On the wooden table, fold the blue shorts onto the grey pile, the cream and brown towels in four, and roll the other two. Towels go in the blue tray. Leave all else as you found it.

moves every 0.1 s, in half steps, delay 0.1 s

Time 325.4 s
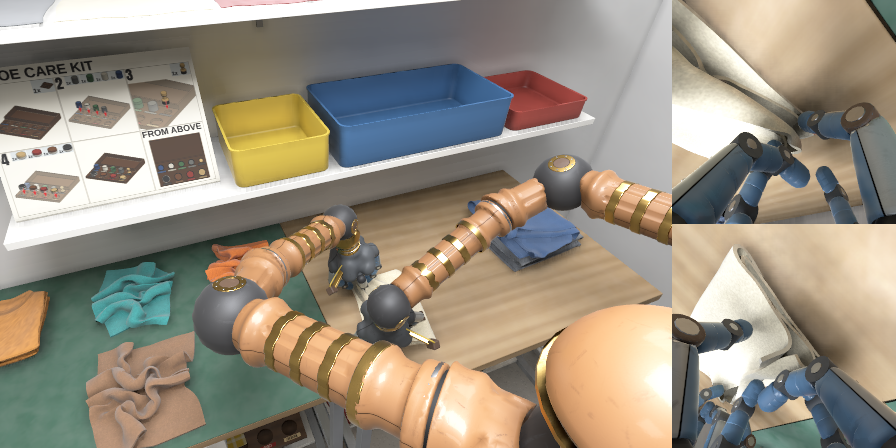C539 R533722413505590544405518475072t500440679i479500642m500532679r452500679e615617424 L520722456521595525407527475030t500535678i479500642m500485679r428500679e468622347

R510504504494500523500 L506500500494500520500
R507502502496500513500 L504500499
L504498499499500504500
hold
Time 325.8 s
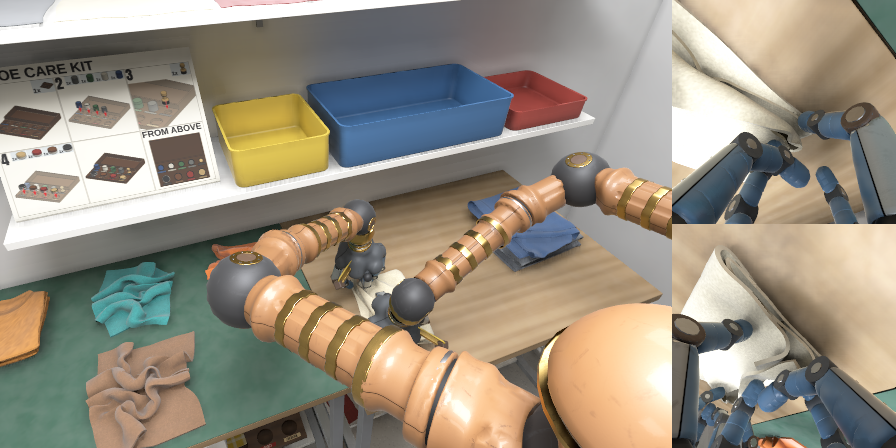C539 R534723414492591540403503475072t500441679i479500642m500532679r452500679e625619429 L521722457508597522404514475030t500535678i479500642m500486679r428500679e471618353

hold
hold
R504498499500500503500
L504500499
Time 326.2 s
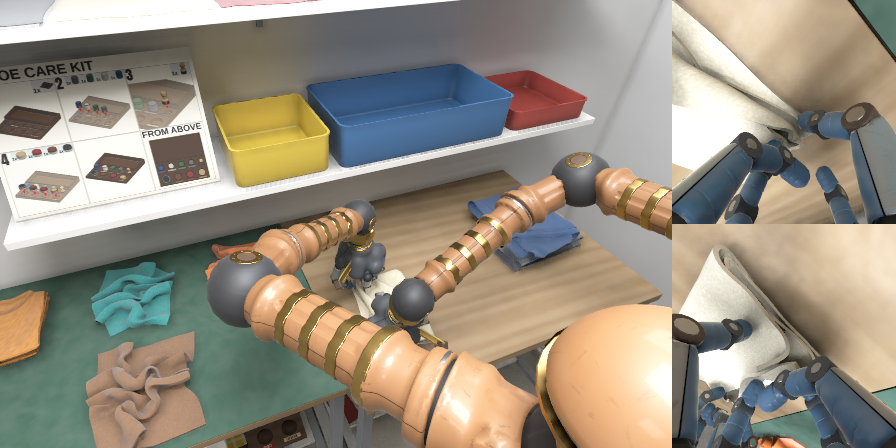C539 R534723414492591540403503475072t500440679i479500642m500532679r452500679e625619429 L521722457508597522404513475030t500535678i479500642m500486679r428500679e472617353

R503498500500500500500 L504500499
L504498499
L504498499
hold
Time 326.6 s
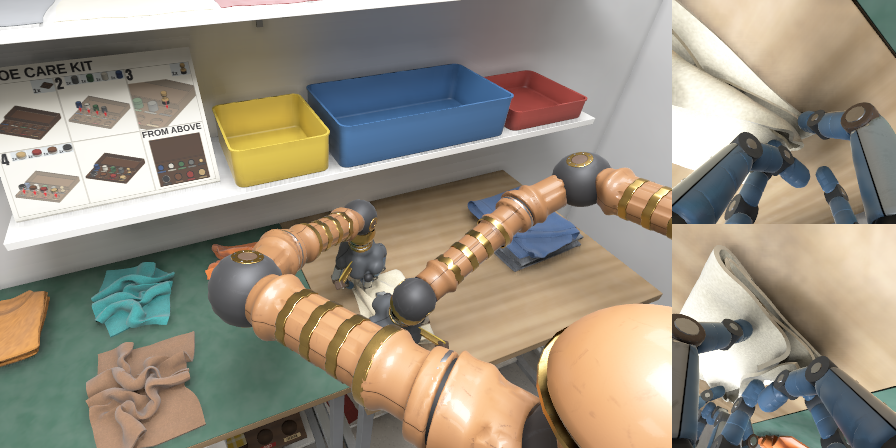C539 R534723414492591540403502475072t500440679i479500642m500532679r452500679e626619430 L521722457508597522404513475030t500535678i479500642m500486679r428500679e472617353

hold
R490500496 L494500497
R476500490 L486500494
R470500487e472502486 L480500491
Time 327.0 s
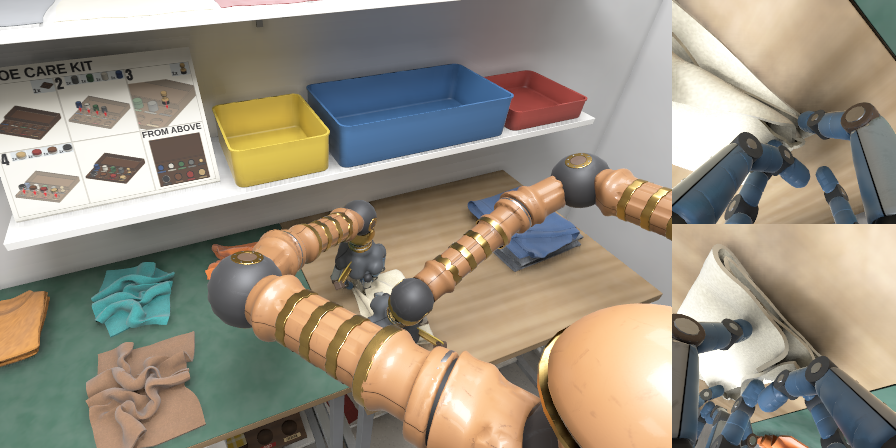C539 R532723414492591540403502475072t500440679i479500642m500532679r452500679e625620429 L520723456508597522404513475030t500535678i479500642m500486679r428500679e472618353

R470500490e472500486 L480500491
R473500490 L483500491
R473500490 L485500493e497498497
R473498490 L485500493
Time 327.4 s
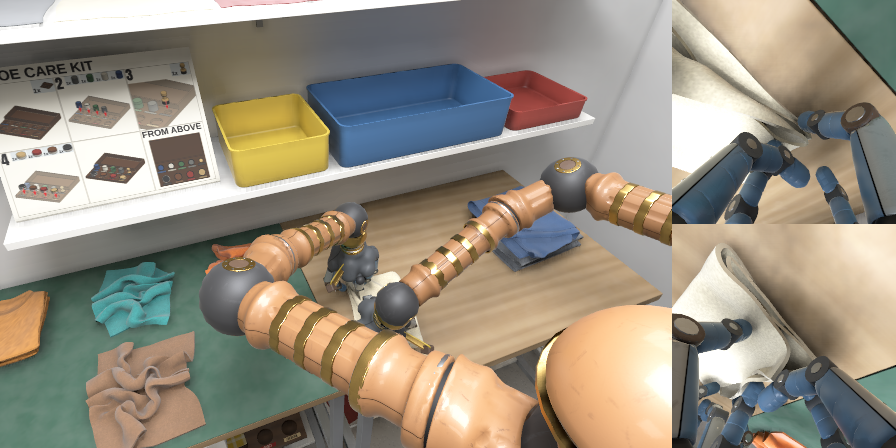C539 R525724411492591540403503475073t500440679i479500642m500532679r452500679e618620426 L516723455508597522404514475030t500535678i479500642m500485679r428500679e470618350

R473498490 L482500493
R473500490 L480500494
R472500488 L480500494
R473500490e475502483 L482500493
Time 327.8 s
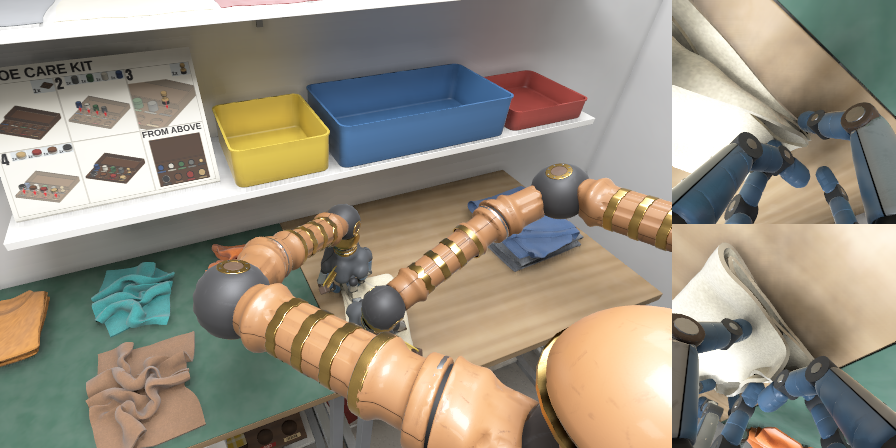C539 R519724409492591540403503475073t500440679i479500642m500532679r452500679e613622422 L511723454508597522404514475030t500535678i479500642m500485679r428500679e468617348

R473500490 L480498491
R472498491 L480498491
R473498490 L482500493
R473500490 L482500493
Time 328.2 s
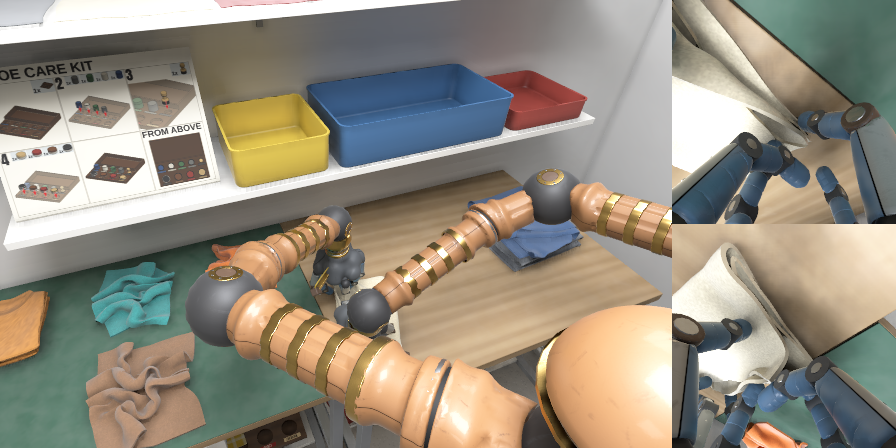C539 R512724407492591540403503475073t500439679i479500642m500532679r452500679e607622418 L506723452508597522404514475030t500535678i479500642m500485679r428500679e466618345

R473498490 L482498493
R482486493 L485488493
R489476494 L490478493e497486500
R493472496 L494472494
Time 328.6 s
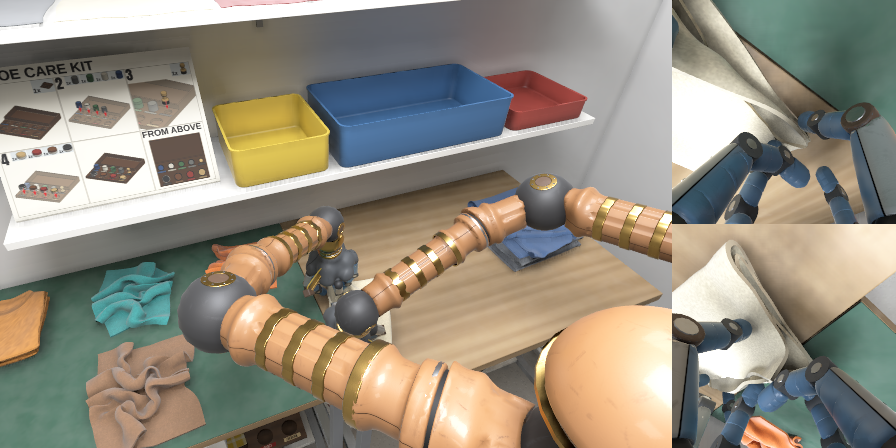C539 R507722405492591540403503475073t500440679i479500642m500532679r452500679e603623415 L502722451508597522404514475030t500535678i479500642m500485679r428500679e465617343

R494472494e492484497 L494470494
R493472496 L493472493
R492472497 L492474494
R496482496
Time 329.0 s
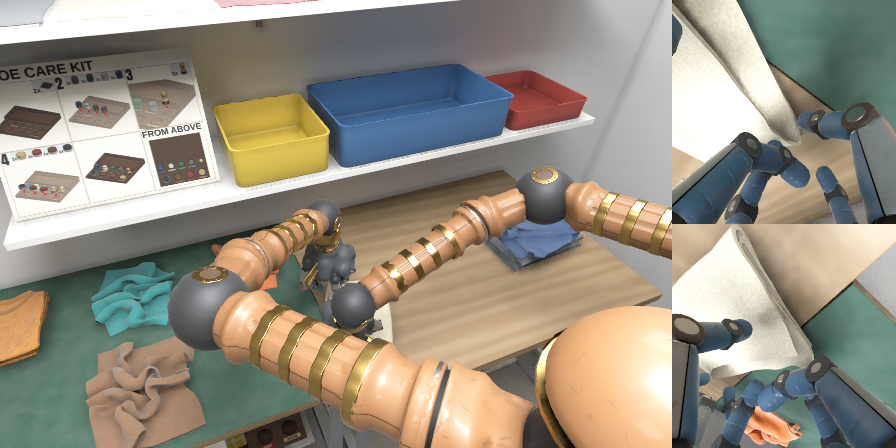C539 R504716405491591540403502475072t500440679i479500642m500532679r452500679e602619415 L500716449508597522404513475030t500535678i479500642m500485679r428500679e463613341

L501494499
hold
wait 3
R504498499 L501496499
hold
